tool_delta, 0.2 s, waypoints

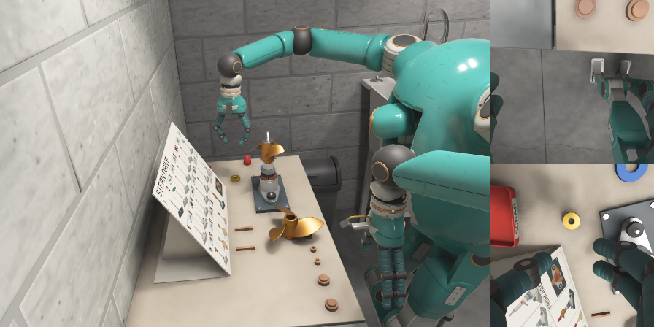R -64 499 1088, -2 100 -2, 99 2 -13, 37, tips 0 -28 146, 12 27 147, -12 27 147. L 231 546 547, 0 100 0, -5 0 100, 126, tips 0 75 145, 12 -74 147, -12 -74 147. Base. Camera 1453, -3 47 88, 100 5 0

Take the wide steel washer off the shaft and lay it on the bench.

R491513451500501513500t500500500i500500500m500500500 L500500500 B500500500
